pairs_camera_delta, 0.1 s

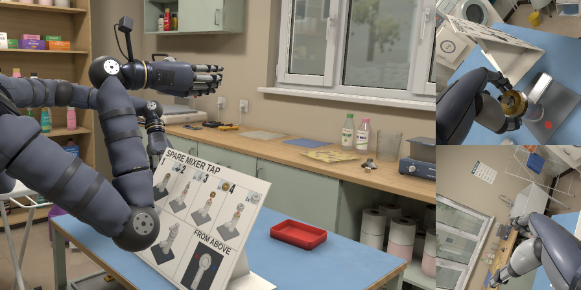R -52 -185 974, 39 -28 88, 91 26 -32, 96, tips 15 -12 123, 21 106 124, 4 106 125, -13 107 122, -28 104 102. L -203 95 1351, -3 98 21, -38 -21 90, 55, tips 15 -12 124, 23 -82 126, 7 -82 126, -10 -40 66, -21 -39 60. Base. Camera 527, 3 -98 -21

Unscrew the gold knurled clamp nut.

R: position x=+0 y=+0 z=+0 | L: position x=+0 y=+0 z=-1 rotation rx=-0.8 ry=+24.4 rz=+5.2 grip=+1 thumb thumb_x=+0 thumb_y=+0 thumb_z=+0 index index_x=+0 index_y=-1 index_z=+0 ring ring_x=+0 ring_y=+0 ring_z=+0 little little_x=+0 little_y=+0 little_z=+0 | base forward=+0 left=+0 turn_left=+0.0
